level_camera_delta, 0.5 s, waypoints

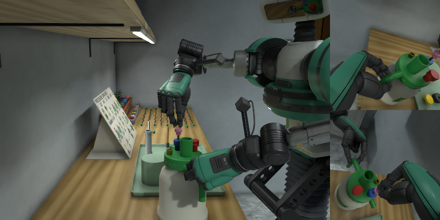R 39 199 812, 1 100 1, -49 1 -87, 0, tips 15 40 125, 23 51 126, 7 51 126, -10 40 66, -22 39 60. L 91 295 691, -8 58 81, 96 -16 21, 11, tips 15 -35 124, 23 -61 125, 5 -61 125, -10 -43 56, -22 -42 50. Base. Camera 474, 0 20 98, 100 -1 0

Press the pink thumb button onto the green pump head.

R500515499t502513494i499493497m498494497r500500495l502501495 L500500500500500500489t506470486i498517493m500516493r500501501l500500500 B500500500
